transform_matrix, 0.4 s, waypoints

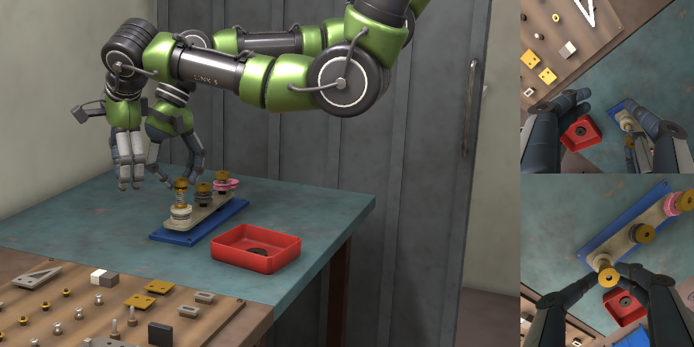R 570 63 114, -10 -15 -98, -53 -83 18, 21, tips 0 -19 144, 12 19 146, -12 19 147. L 600 199 154, 0 0 -100, 73 -68 0, 46, tips 0 32 146, 12 -31 146, -12 -31 147. Base. Camera -100 1277 560, 37 -88 -30, -92 -39 2
right matrix: 0.843 -0.529 -0.098 0.570 -0.538 -0.830 -0.148 0.063 -0.003 0.177 -0.984 0.114; gripper: 0.021; thumb: 0.000 -0.019 0.144; index: 0.012 0.019 0.146; middle: -0.012 0.019 0.147
left matrix: 0.679 0.734 0.000 0.600 0.734 -0.679 0.001 0.199 0.001 0.000 -1.000 0.154; gripper: 0.046; thumb: 0.000 0.032 0.146; index: 0.012 -0.031 0.146; middle: -0.012 -0.031 0.147
base: 0.000 0.000 0.000

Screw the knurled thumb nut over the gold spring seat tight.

right matrix: 0.803 -0.587 -0.100 0.570 -0.596 -0.790 -0.144 0.063 0.005 0.175 -0.984 0.116; gripper: 0.034; thumb: 0.000 -0.027 0.145; index: 0.012 0.027 0.146; middle: -0.012 0.028 0.147
left matrix: 0.683 0.731 0.001 0.600 0.731 -0.683 0.000 0.200 0.000 0.001 -1.000 0.153; thumb: 0.000 0.032 0.145
base: -0.001 0.000 0.001
